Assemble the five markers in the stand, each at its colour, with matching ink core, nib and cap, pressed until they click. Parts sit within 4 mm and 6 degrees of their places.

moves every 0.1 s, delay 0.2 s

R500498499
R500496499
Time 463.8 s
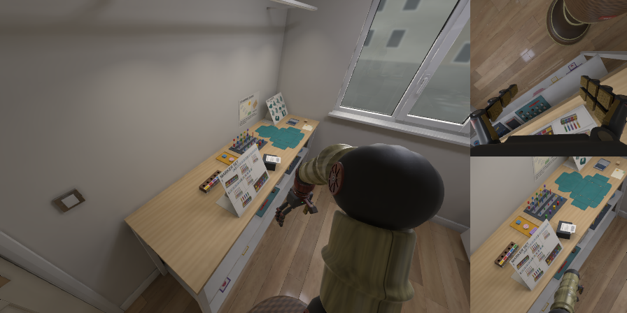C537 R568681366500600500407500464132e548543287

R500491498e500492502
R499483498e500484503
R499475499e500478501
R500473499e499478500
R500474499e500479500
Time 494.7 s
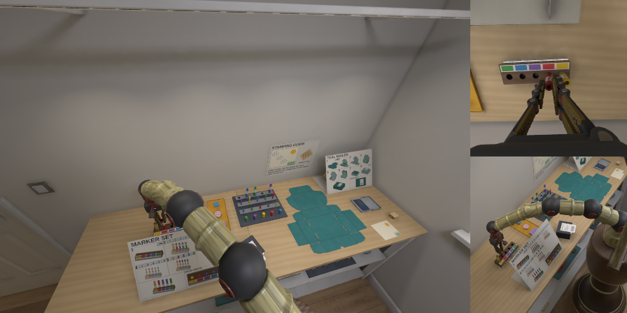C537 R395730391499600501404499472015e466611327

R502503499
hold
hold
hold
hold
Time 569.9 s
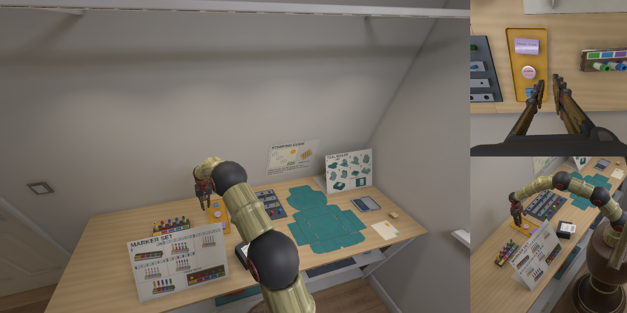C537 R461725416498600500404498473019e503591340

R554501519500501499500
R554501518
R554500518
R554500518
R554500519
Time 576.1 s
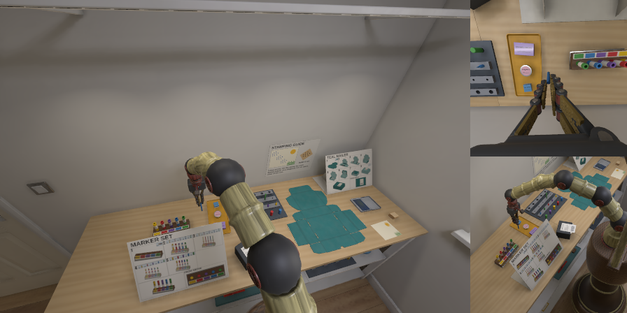C537 R444710409500600500404500474007e492586332

R452492481
R457493483
R465495485
R476496490
R486496494
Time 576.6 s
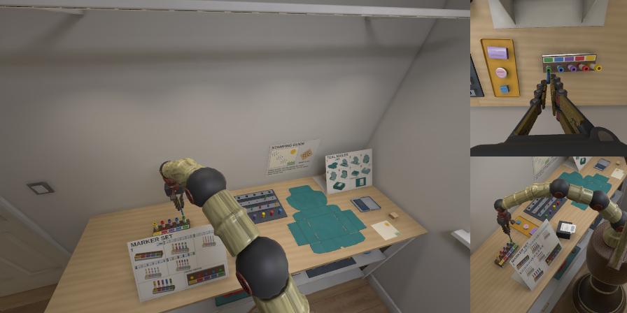C537 R419707400500600500404500473007e481591327

R495497496
hold
hold
hold
hold
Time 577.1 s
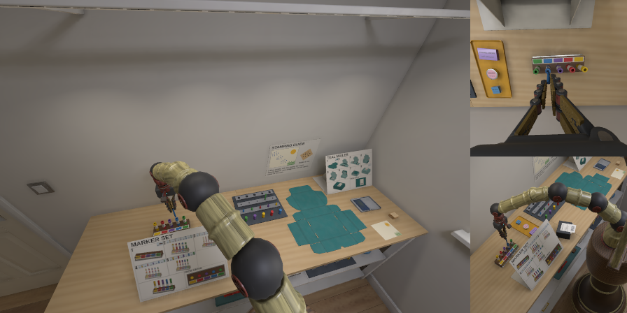C537 R413707397500600500404500473007e479592327

hold
R503498500
R504498500
hold
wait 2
R501503499
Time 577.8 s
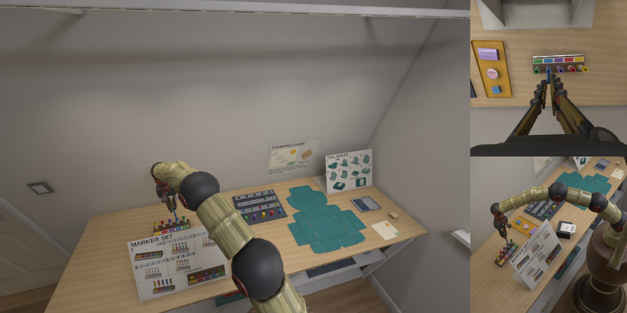C537 R413707398500600500404500473007e479591327

R502508499
R502510499
R501507499
R501505499
R502504499
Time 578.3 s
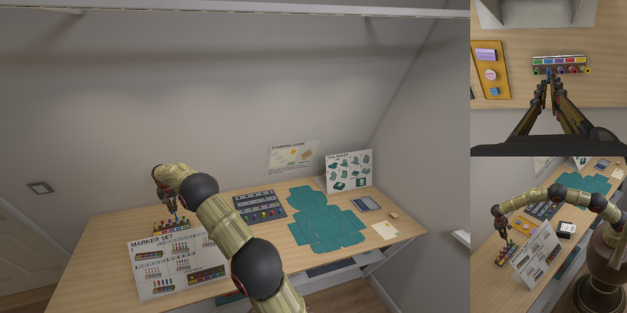C537 R413711397500600500404500473007e479594327

R502502499
hold
hold
hold
R502506499
R501516499
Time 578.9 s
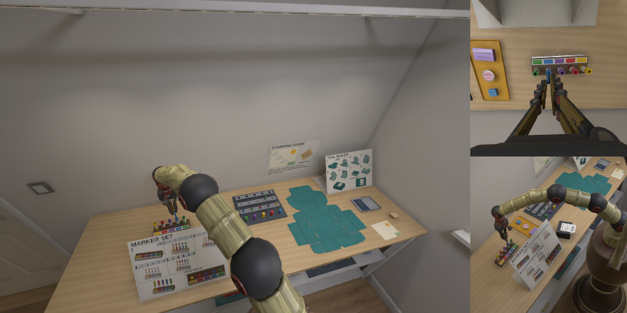C537 R413713398500600500404500473007e478594328

R501527499
R501530500500500501512
R502523499
R502511499
R502502499501500500500
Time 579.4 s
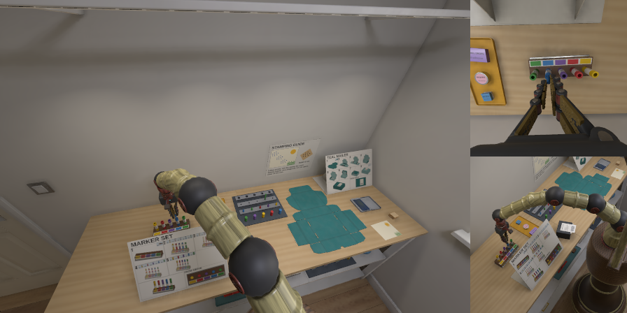C537 R414725397500600499404499473007e476602330

hold
hold
hold
hold
hold
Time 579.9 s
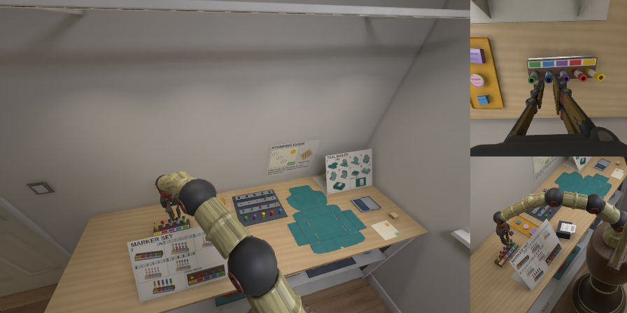C537 R414727398500600500404500473019e476602330

hold
R505493500
R511488502
R525486508
R538489513
